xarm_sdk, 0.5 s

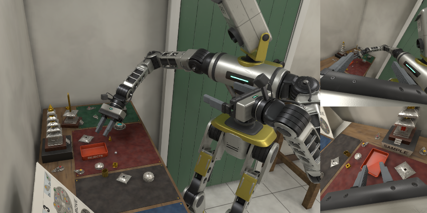R 461 -425 86, 74 12 -66, 16 -99 0, 34. L 420 88 441, -25 -97 -7, -96 24 12, 110. Base. Camera 1077 398 750, -69 -56 -46, -65 75 6
right.set_servo_cartesian([460.6, -425.1, 86.1, -179.8, -48.5, 9.0])
right.set_gripper_position(264)
left.set_servo_cartesian([419.7, 88.1, 441.3, 120.4, -82.1, -44.5])
left.set_gripper_position(850)
base.move(0.0, 0.0, 0.0)

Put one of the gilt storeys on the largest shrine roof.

right.set_servo_cartesian([474.6, -340.4, 79.7, -179.4, -49.4, 29.8])
left.set_servo_cartesian([419.7, 88.2, 441.3, 120.3, -82.1, -44.4])
